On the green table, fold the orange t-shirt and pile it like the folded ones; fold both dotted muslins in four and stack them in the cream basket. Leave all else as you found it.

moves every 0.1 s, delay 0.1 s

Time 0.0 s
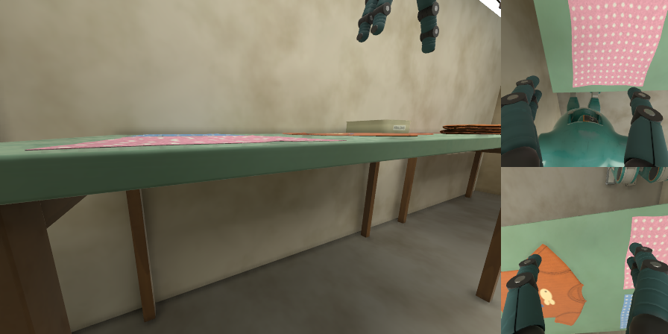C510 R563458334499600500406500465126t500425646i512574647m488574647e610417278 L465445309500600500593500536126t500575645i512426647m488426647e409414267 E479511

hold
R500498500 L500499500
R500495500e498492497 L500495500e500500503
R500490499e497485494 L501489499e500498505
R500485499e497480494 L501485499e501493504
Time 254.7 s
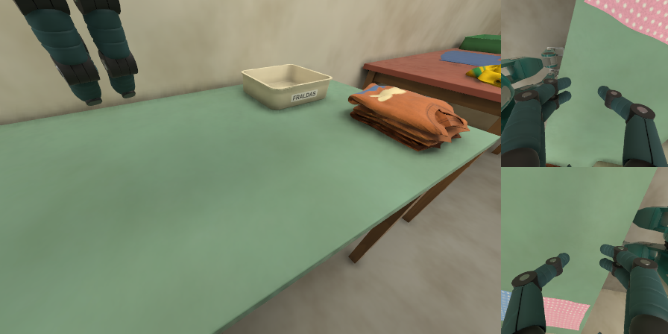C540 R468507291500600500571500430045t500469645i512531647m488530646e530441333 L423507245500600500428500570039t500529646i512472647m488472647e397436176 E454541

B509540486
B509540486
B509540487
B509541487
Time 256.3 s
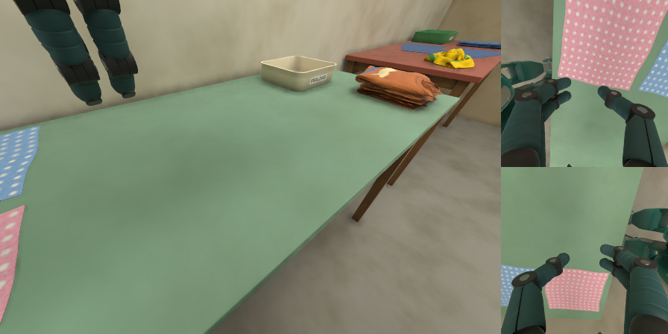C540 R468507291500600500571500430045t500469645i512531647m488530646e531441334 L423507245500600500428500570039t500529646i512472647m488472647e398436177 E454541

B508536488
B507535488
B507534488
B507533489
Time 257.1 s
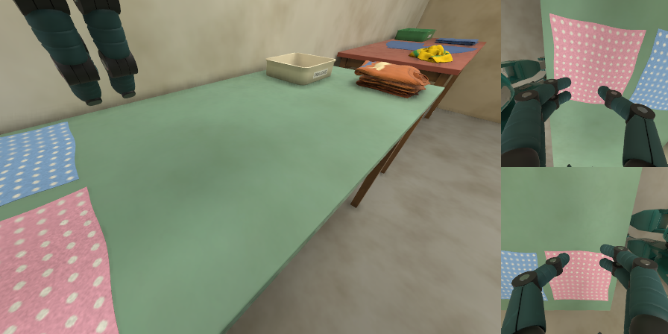C540 R468507291500600500571500430045t500469645i512531647m488530646e531441334 L423507245500600500428500570039t500529646i512472647m488472647e398436177 E454541

B506527491
B505526491
B505524492
B505523493
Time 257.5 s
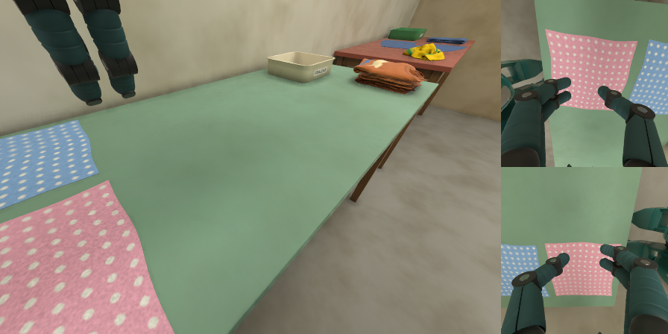C540 R468507291500600500571500430045t500469645i512531647m488530646e531441334 L423507245500600500428500570039t500529646i512472647m488472647e398436177 E454541

B505521493
B504520493
B504518494
B503516495
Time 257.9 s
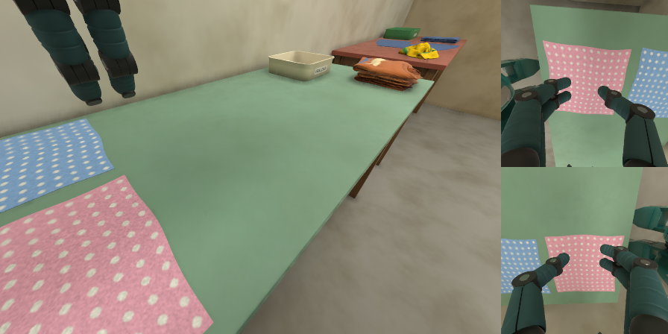C540 R468507291500600500571500430045t500469645i512531647m488530646e530441333 L423507245500600500428500570039t500529646i512472647m488472647e397436176 E454541

B503515495
B503513495
B502511496
B502510497
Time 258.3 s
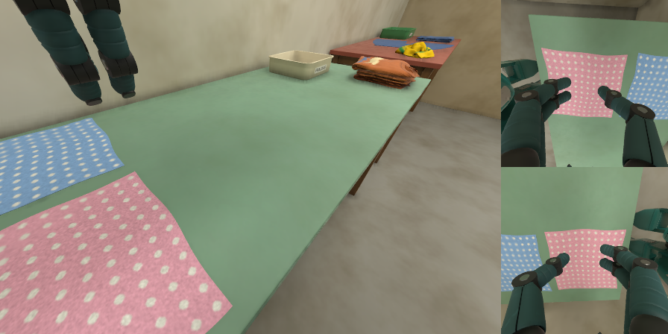C540 R468507291500600500571500430045t500469645i512531647m488530646e531441333 L423507245500600500428500570039t500529646i512472647m488472647e397436176 E454541

B502508497
B501506498
B501505499
hold
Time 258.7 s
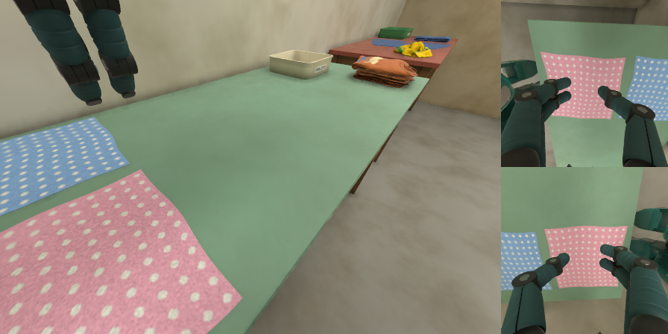C540 R468507291500600500571500430045t500469645i512531647m488530646e530441333 L423507245500600500428500570039t500529646i512472647m488472647e397436176 E454541

hold
hold
hold
hold
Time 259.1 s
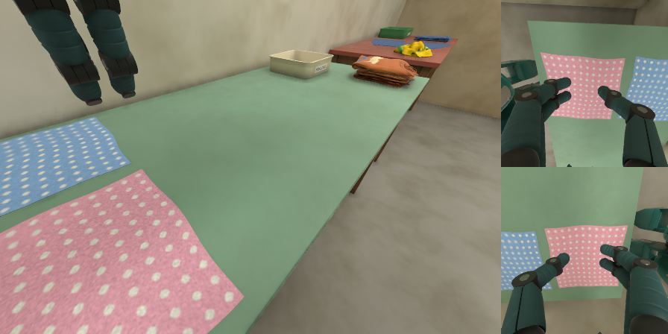C540 R468507291500600500571500430045t500469645i512531647m488530646e530441333 L423507245500600500428500570039t500529646i512472647m488472647e396436176 E454541

hold
E502500
E517501
E545504
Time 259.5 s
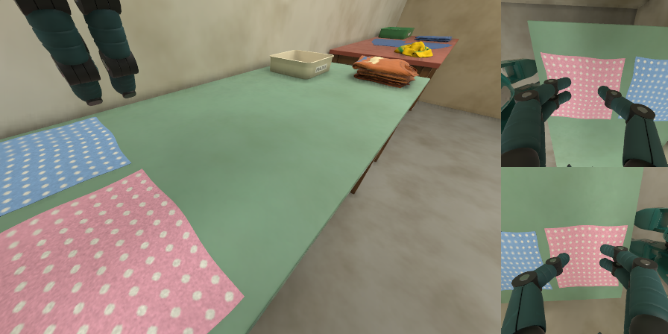C540 R468507291500600500571500430045t500469645i512531647m488530646e531441333 L423507245500600500429500570039t500529646i512472647m488472647e396436177 E455541

E580507
E610509
E629511
E633511
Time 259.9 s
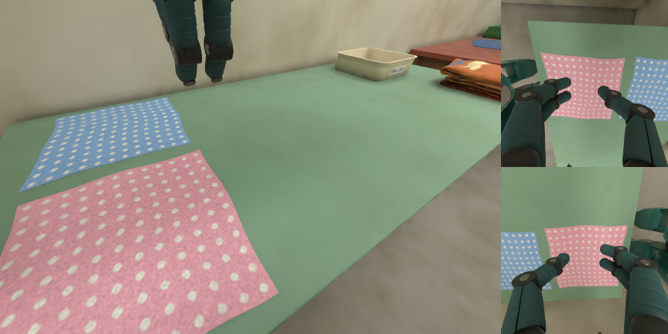C542 R496506300500600500536500407045t500469645i512531647m488530646e570441312 L435506276500600500464500593039t500529646i512472647m488472647e383436224 E479543

E622510
E596508
E560505
hold
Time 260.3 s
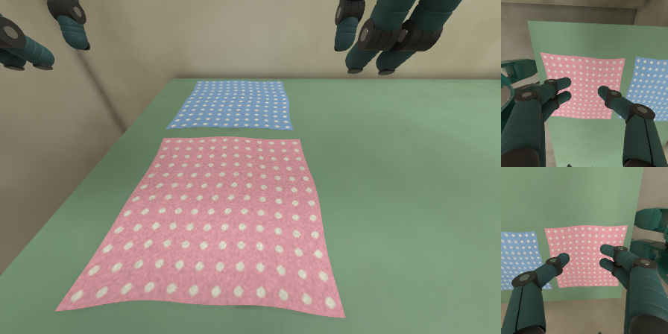C544 R527505295500600500492500400045t500469645i512531647m488530646e599440274 L462505301500600500508500600039t500529646i512472647m488472647e392435277 E505546

hold
hold
hold
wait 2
R500505500t500503500i500497500m500498501 L500505500i500501500
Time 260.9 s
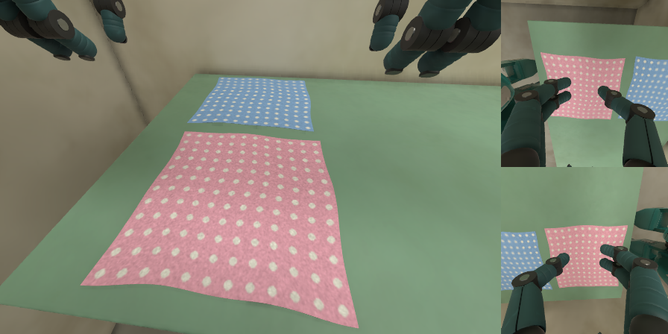C545 R529505294500600500488500401045t500469645i512531647m488530646e600440270 L465505302500600500512500599039t500529646i512472647m488472647e394435281 E507546

R499512499t500504500i500495500m500496501 L500512499t500496499i500504499m500503499
R499519499t500501500i500499500m500499500 L500519499t500499500i500501500m500501500
R498524500t500506499i500496499m500496499 L499525499t500496499i500503499m500503499
R498529499t500501500i500499500m500499500 L499529499t500500501i500499500m500500501
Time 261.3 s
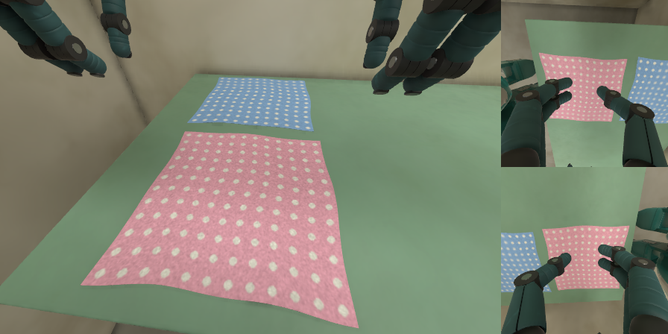C545 R529511294500600500488500401040t500471645i512528647m488528647e600444272 L465511302500600500512500599036t500527645i512474647m488474646e394439283 E507546

R498531499t500505499i500496499m500495499 L499531498
R498531499t500499500i500499500m500499500 L500531498t500501500i500499500
R499529499 L500529499
R498528499 L499528499
